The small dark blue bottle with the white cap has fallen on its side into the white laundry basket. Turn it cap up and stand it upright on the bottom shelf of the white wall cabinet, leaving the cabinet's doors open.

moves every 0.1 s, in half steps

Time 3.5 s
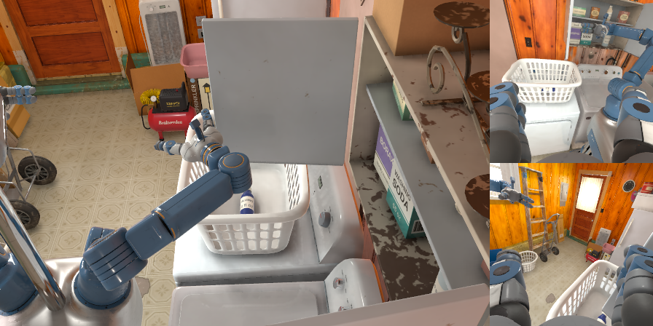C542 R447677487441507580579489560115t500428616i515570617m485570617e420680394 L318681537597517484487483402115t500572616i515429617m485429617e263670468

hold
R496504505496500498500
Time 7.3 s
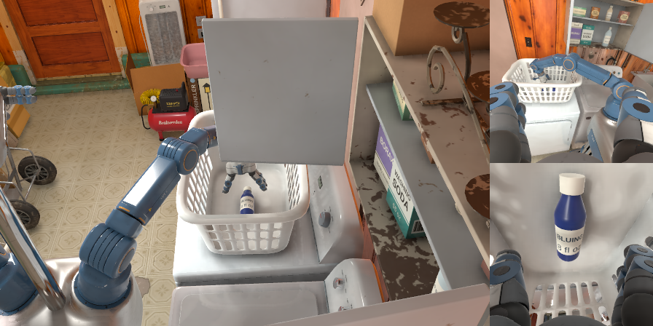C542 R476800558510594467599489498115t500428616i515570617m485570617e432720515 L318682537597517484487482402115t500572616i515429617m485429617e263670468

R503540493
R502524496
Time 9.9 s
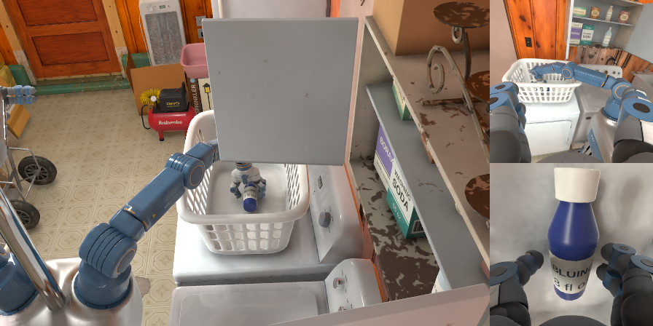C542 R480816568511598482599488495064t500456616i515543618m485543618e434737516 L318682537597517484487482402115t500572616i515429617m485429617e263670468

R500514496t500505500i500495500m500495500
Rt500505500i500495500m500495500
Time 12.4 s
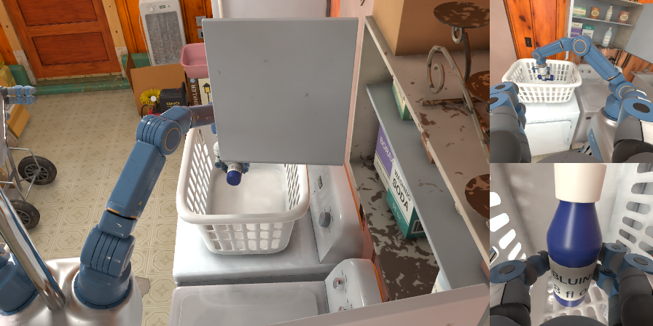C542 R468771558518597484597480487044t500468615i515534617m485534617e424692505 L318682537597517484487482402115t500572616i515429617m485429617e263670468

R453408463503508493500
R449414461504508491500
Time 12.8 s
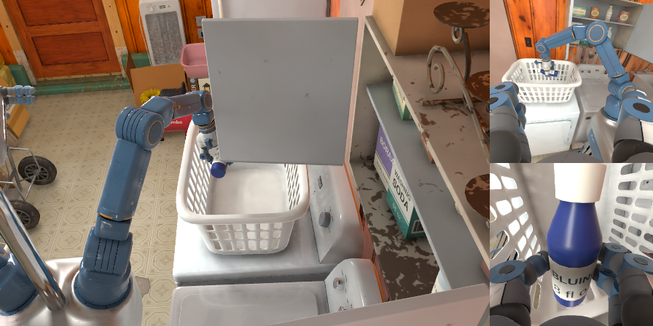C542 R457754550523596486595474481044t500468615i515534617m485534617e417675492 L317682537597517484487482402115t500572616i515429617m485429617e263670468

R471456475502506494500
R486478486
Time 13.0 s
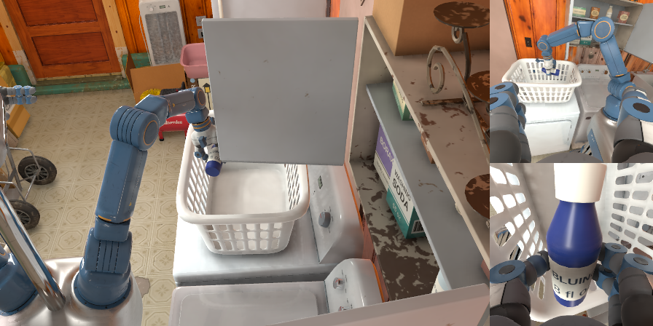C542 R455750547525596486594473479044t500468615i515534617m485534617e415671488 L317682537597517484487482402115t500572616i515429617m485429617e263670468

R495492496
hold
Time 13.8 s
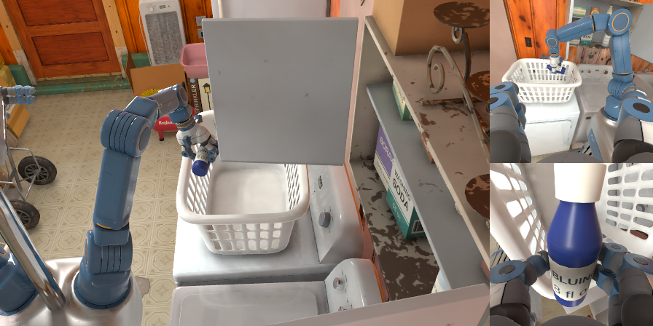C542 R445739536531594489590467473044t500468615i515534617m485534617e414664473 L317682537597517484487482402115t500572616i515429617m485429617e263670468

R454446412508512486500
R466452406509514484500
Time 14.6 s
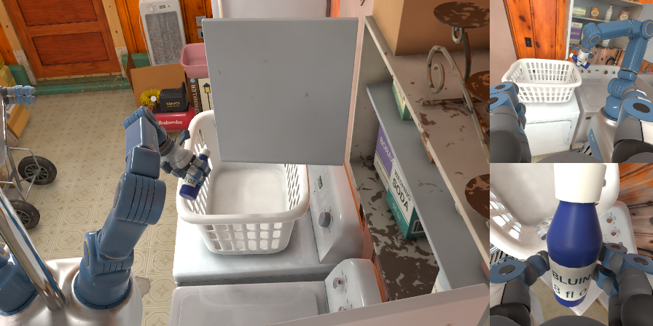C542 R446722494553585496571453447044t500468615i515534617m485534617e429669423 L318682537597517484487482402115t500572616i515429617m485429617e263670468

R566474415514516482500
R572474420514516482500e499548409
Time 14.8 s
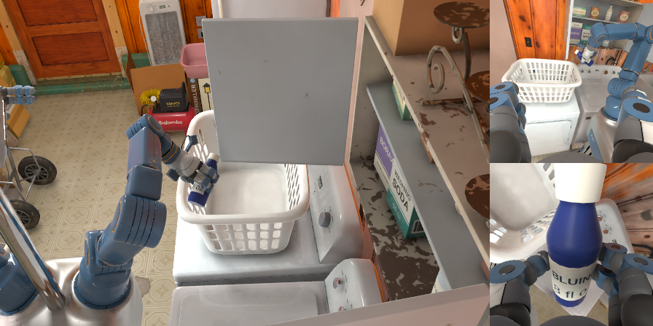C542 R453720485558581498565452441044t500468615i515534617m485534617e430674412 L318682537597517484487482402115t500572616i515429617m485429617e263670468

R579474425516518483500e495548418
R585476431516518483500e489544428
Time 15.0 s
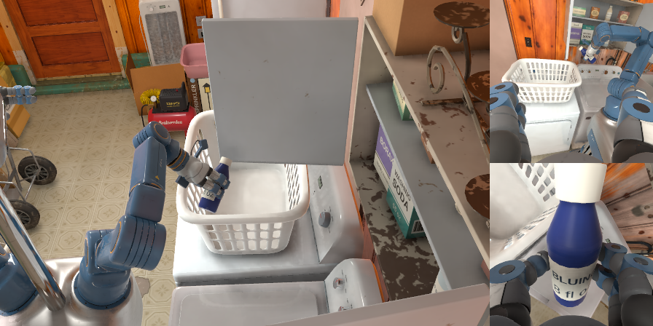C542 R462717477563578499558453433044t500468615i515534617m485534617e430679402 L318681537597517484487482402115t500572616i515429617m485429617e263670468

R588478435516516483500t500517493e485540437
R591478438516516483500e484538446
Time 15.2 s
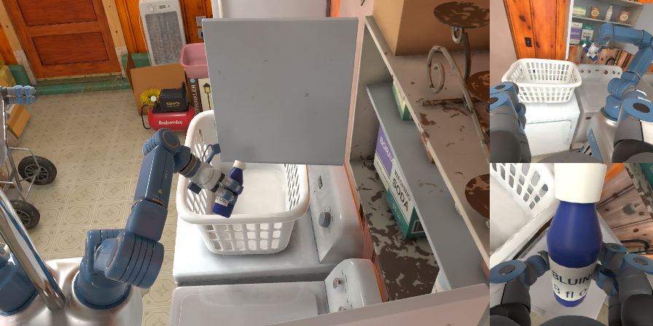C542 R472715470567574500551454427044t500468615i515534617m485533617e428684395 L318681537597517484487482402115t500572616i515429617m485429617e263670468

R592478441517514481500e485536453
R592480441517514481500e489536459
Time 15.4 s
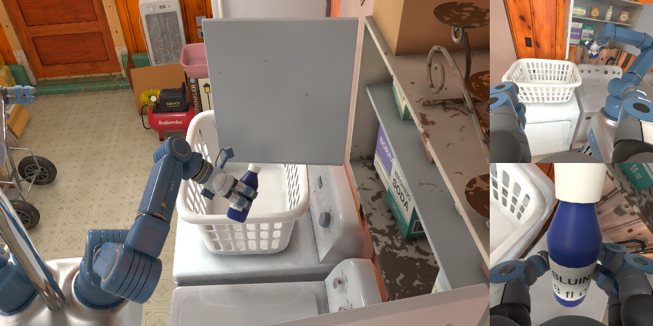C542 R482713464572569501544455422044t500468615i515534617m485533617e427688390 L318681537597517484487482402115t500572616i515429617m485429617e263670468

R594478442517514481500e492534466
R594480442518514482500e494534472
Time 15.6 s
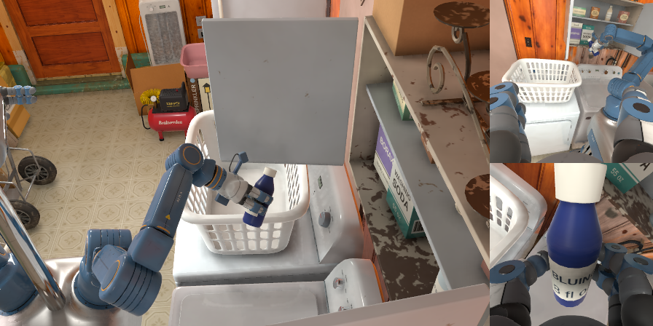C542 R492711458577564501536458417044t500468615i515534617m485533617e426692386 L318682537597517484487482402115t500572616i515429617m485429617e263670468

R594480442518512482500e498534473
R594480442518512482500e503534477
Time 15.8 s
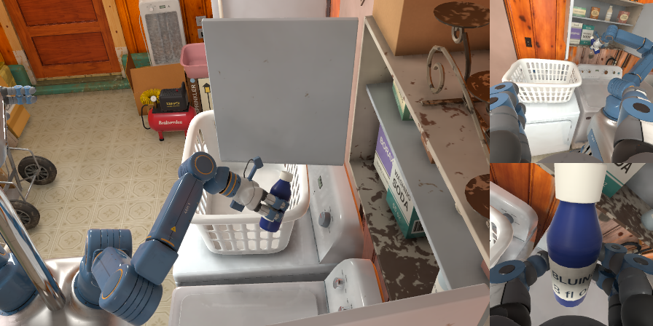C542 R502710451581559502530462412044t500468615i515534617m485533617e426696383 L318681537597517484487482402115t500572616i515429617m485429617e263670468

R594480442518510482500e508536482
R592482441518510482500e510540482
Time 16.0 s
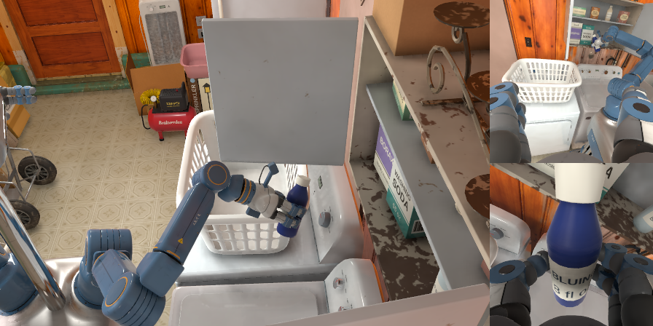C542 R512708445584554503524467409044t500468615i515534617m485533617e427700381 L318682537597517484487482402115t500572616i515429617m485429617e263670468

R593482439519510480500
R593484439519510480500
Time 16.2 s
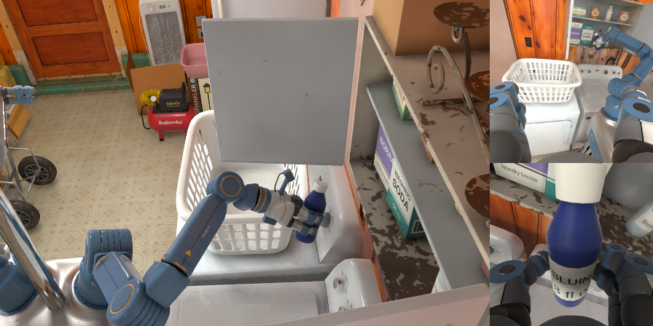C542 R522707439588547504519473406044t500468615i515534617m485533617e428704380 L318682537597517484487482402115t500572616i515429617m485429617e263670468

R592484436522510479500
R592486436522508479500
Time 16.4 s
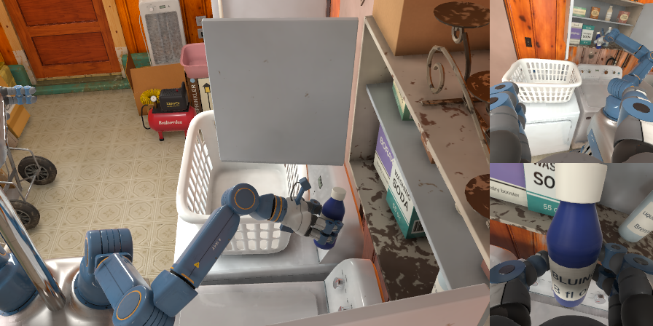C542 R532705432591541504514479403044t500468615i515534617m485533617e430709379 L318682537597517484487482402115t500572616i515429617m485429617e263670468

R592488436520508478500e531554498
R593490439520506478500
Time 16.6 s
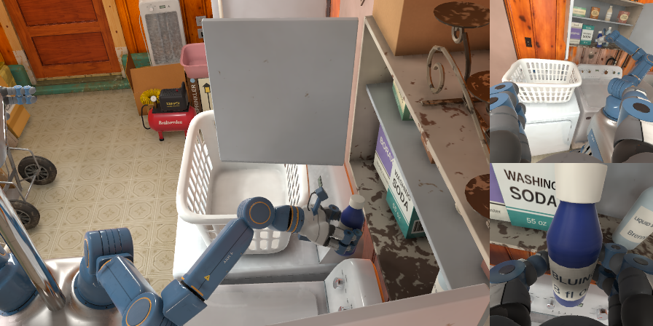C542 R542705425594533505510486401044t500468615i515534617m485533617e434714378 L318681536597517484487483402115t500572616i515429617m485429617e263670468

R595494444520506478500
R591496453517506481500
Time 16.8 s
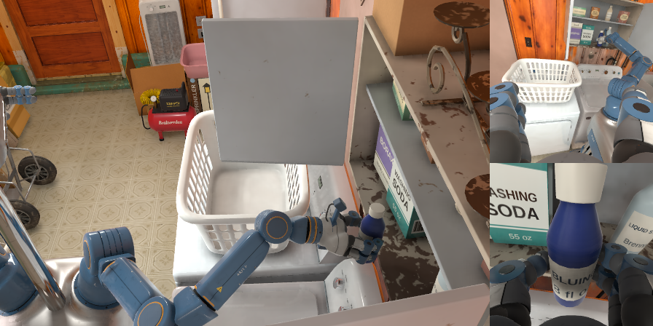C542 R553705419596526505507493400044t500468615i515534617m484533617e438720380 L318682536597517484487482402115t500572616i515429617m485429617e263670468

R586500464513504484500
R578504474509502489500
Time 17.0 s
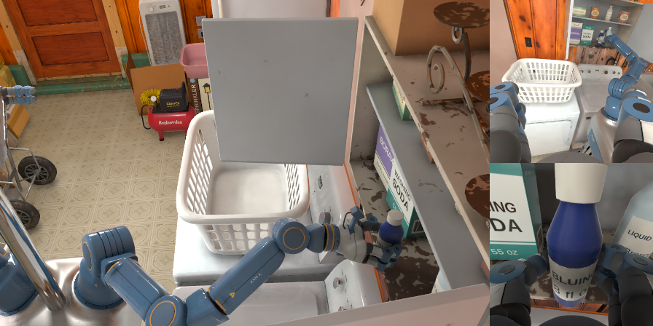C542 R562706416598521505506497400044t500468615i515534617m484533617e443724383 L318682537597517484487482402115t500572616i515429617m485429617e263670468

R568508483508502492500
R556512491
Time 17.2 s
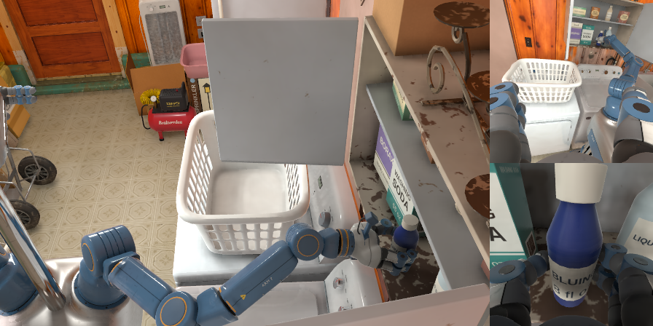C542 R569707415598519505505500400044t500468615i515534617m484533617e447726386 L318682537597517484487482402115t500572616i515429617m485429617e263670468

R544516494502500496500
R527518498
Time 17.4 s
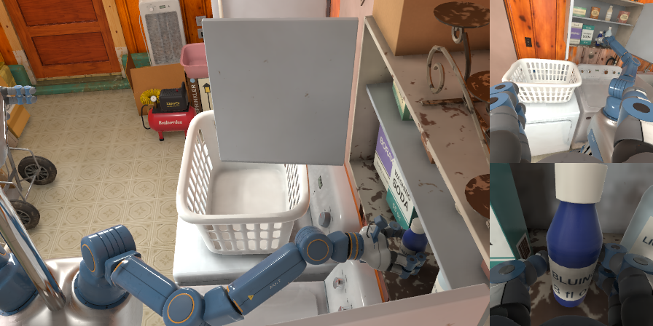C542 R573710414598519505505500400044t500468615i515534617m484533617e451727389 L318682537597517484487482402115t500572616i515429617m485429617e263670468

R512518498e503506503
R503510499e498498499
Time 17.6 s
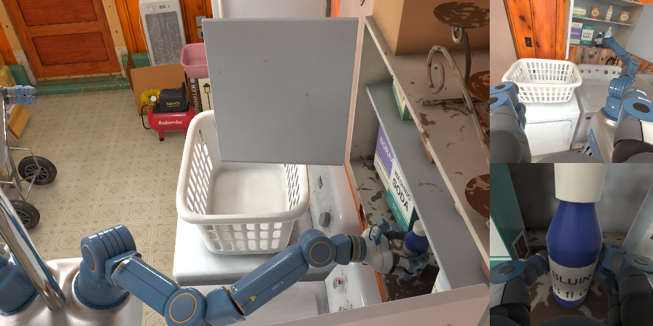C542 R574711414598518505505500400044t500468615i515534617m485533617e451728390 L318682537597517484487482402115t500572616i515429617m485429617e263670468

Re498498499
hold
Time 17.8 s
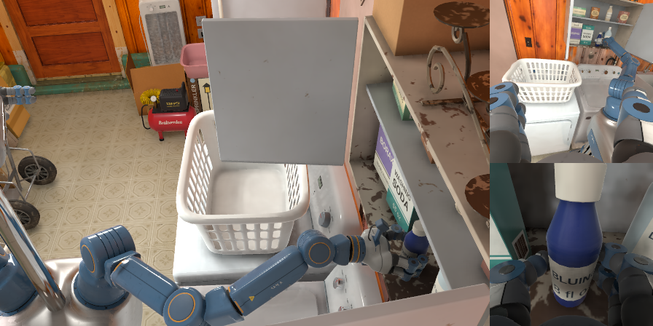C542 R574711414598518505505500400044t500468615i516534617m485533617e451728390 L317682537597517484487482402115t500572616i515429617m485429617e263670468

hold
R502500501
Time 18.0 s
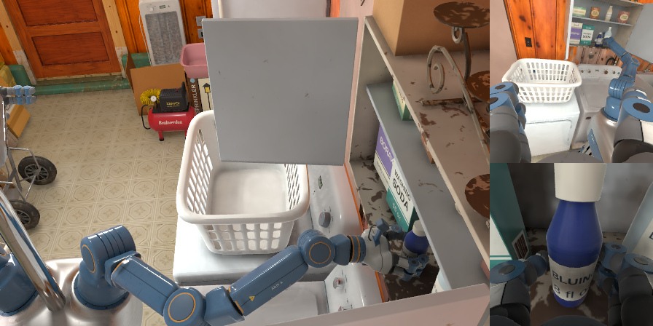C542 R574711414598518505505500400044t500468615i516534617m485533617e451728390 L317682537597517484487482402115t500572616i515429617m485429617e263670468

hold
hold
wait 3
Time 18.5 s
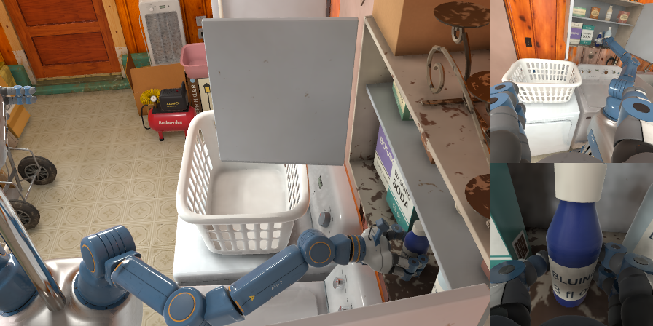C542 R574711414598518505505500400044t500468615i515534617m485533617e451727390 L317682537597517484487482402115t500572616i515429617m485429617e263670468

hold
Rm500483493
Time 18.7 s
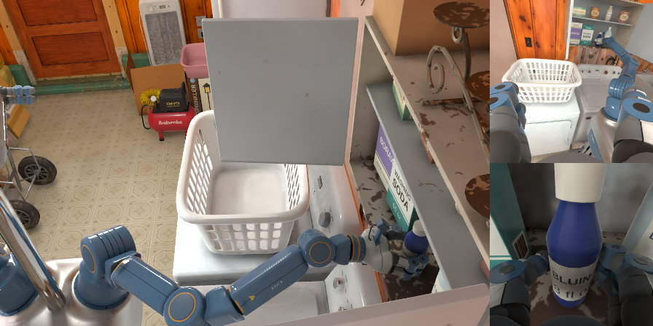C542 R574711414598518505505500400044t500467615i515534617m485534617e451727390 L317682537597517484487482402115t500572616i515429617m485429617e263670468

Rt500516494i499484495m500484494
Rt500508498i500492498m500492498
Rt500499500i500499500m500500501
Ri500501500m500501500
Rt500499500i500501500m500501500
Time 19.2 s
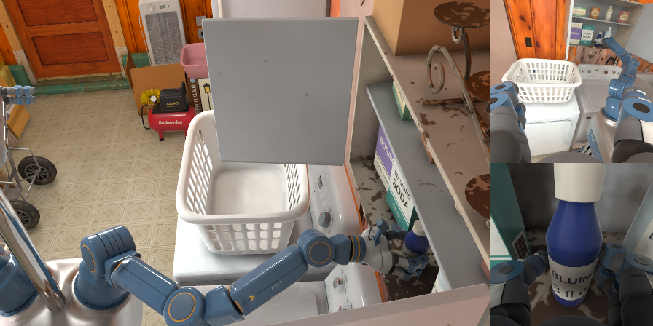C542 R574711414598518505505500400048t500465616i515536617m485535618e451727390 L317682537597517484487482402115t500572616i515429617m485429617e263670468

Rt500499500i500502500m500502500
Rt500497500i500503500m500503500
Rt500490500i500509500m500509500
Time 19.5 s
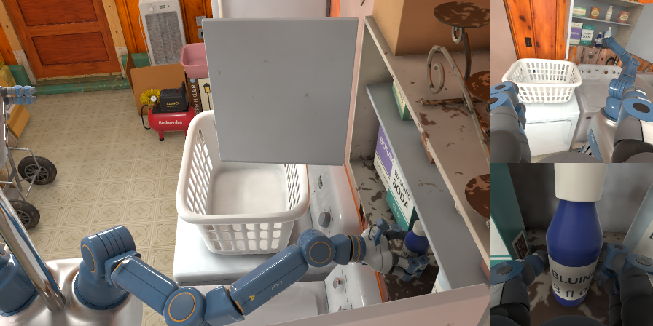C542 R574711414598518505505500400051t500464616i515538618m485537618e451727390 L318682537597517484487482402115t500572616i515429617m485429617e263670468

Rt500485500i500512500m500513500
Rt500488500i500509500m500510500
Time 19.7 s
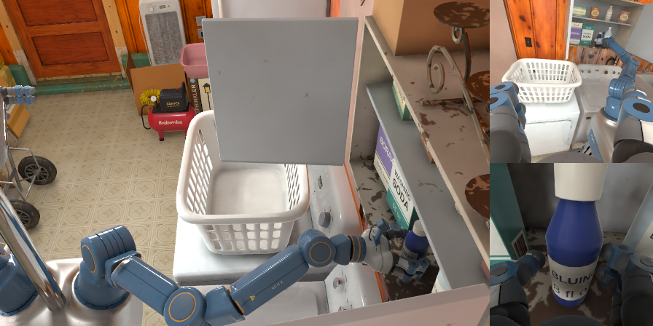C542 R574711414598518505505500400066t500455616i515544618m485544618e451727390 L318682537597517484487482402115t500572616i515429617m485429617e263670468

Rt500493500
hold
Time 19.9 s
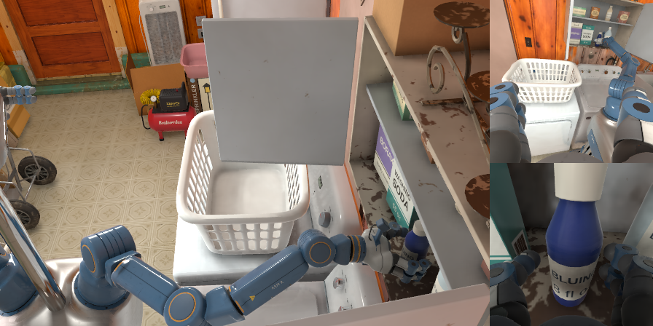C542 R574711414598518505505500400074t500451616i515547618m485547618e451727390 L318682537597517484487482402115t500572616i515429617m485429617e263670468

hold
hold
R488498497
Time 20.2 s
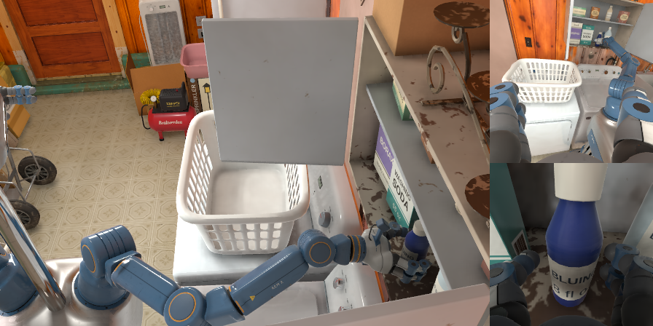C542 R574711414598518505505500400074t500451616i515547618m485548618e451727390 L318682537597517484487482402115t500572616i515429617m485429617e263670468

R476496496
R458490496501500498500e466486468
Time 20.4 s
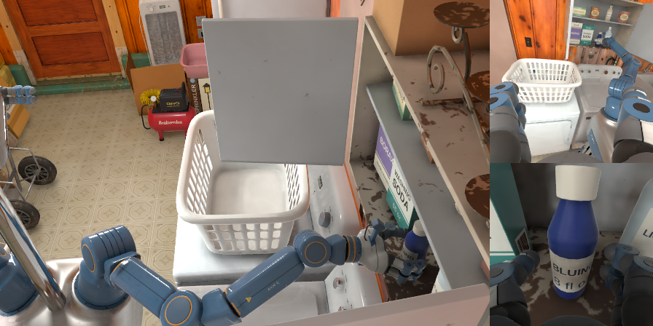C542 R570711414598518505505500400074t500451616i515547618m485548618e449727388 L318682537597517484487482402115t500572616i515429617m485429617e263670468

R445488497e453476461
R430484497
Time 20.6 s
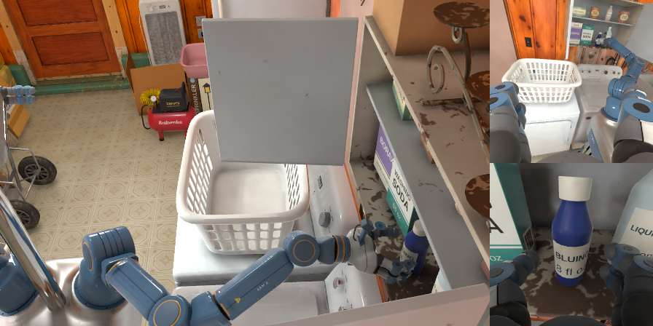C542 R564709413598517505505500400074t500451616i515547618m485548618e444725383 L318681537597517484487482402115t500572616i515429617m485429617e263670468

R419480497
R417478496e436478460
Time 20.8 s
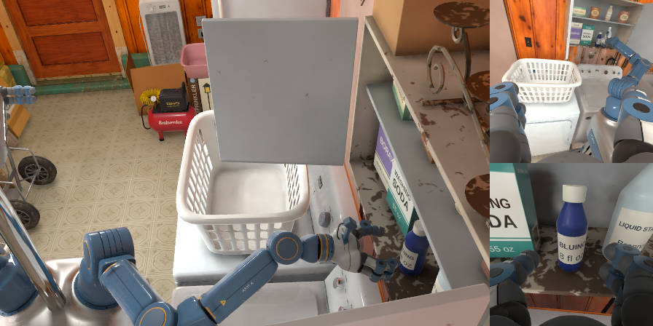C542 R554707413598517505505500400074t500451616i515547618m485548618e438724379 L318682537597517484487482402115t500572616i515429617m485429617e263670468

R422480496e431460467
R438484498e445466477
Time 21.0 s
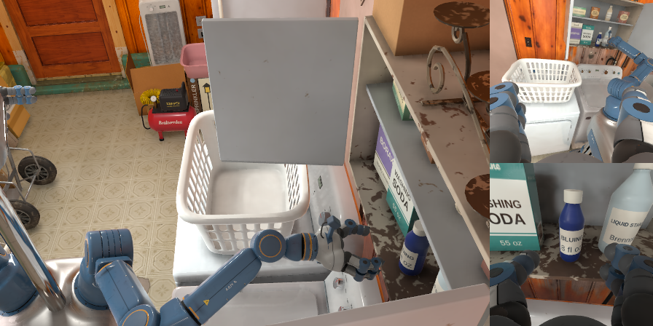C542 R546705413598517505505500400074t500451616i515547618m485548618e430720375 L318682536597517484487482402115t500572616i515429617m485429617e263670468

R458490498
R481496499
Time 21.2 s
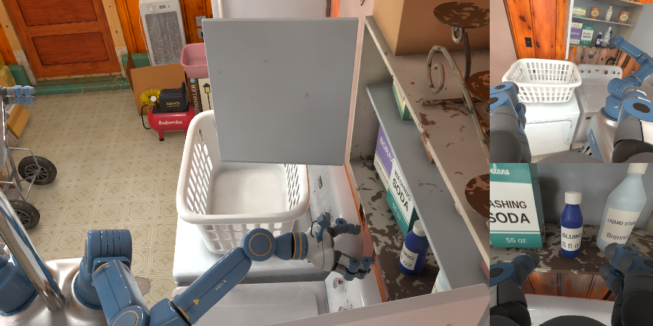C542 R542704413598517505505500400074t500451616i515547618m485548618e426718373 L317682537597517484487482402115t500572616i515429617m485429617e263670468

hold
hold
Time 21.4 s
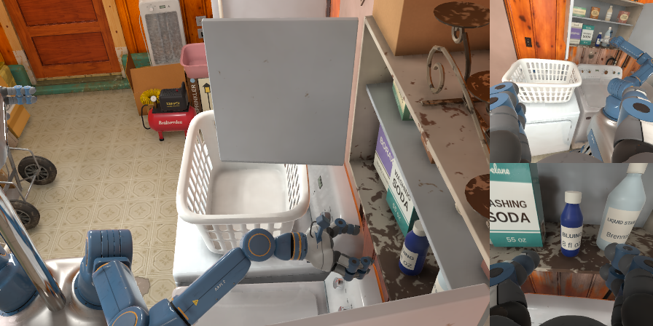C542 R542704412598517505505500400074t500451616i515547618m485548618e425718373 L318682537597517484487482402115t500572616i515429617m485429617e263670468

hold
hold
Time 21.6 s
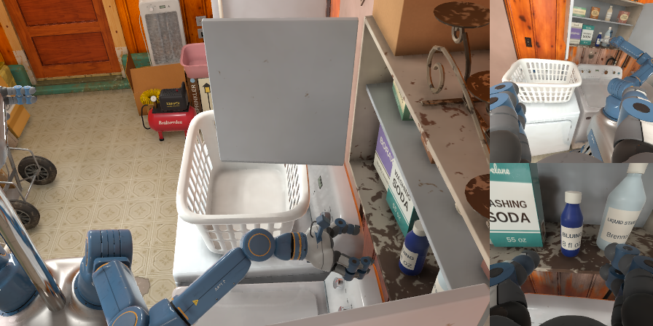C542 R542704412598517505505500400074t500451616i515547618m485548618e425718373 L317682537597517484487482402115t500572616i515429617m485429617e263670468

hold
hold
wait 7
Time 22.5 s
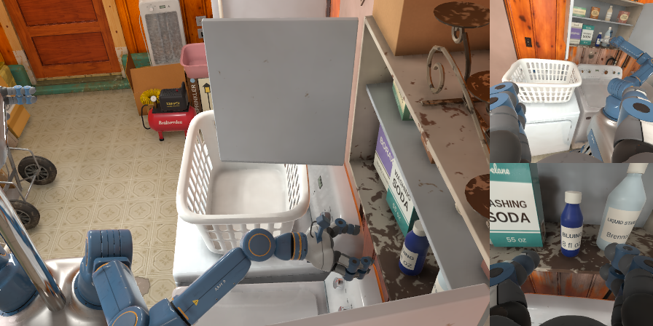C542 R542704412598517505505500400074t500451616i515547618m485548618e425718373 L318682537597517484487482402115t500572616i515429617m485429617e263670468

hold
hold
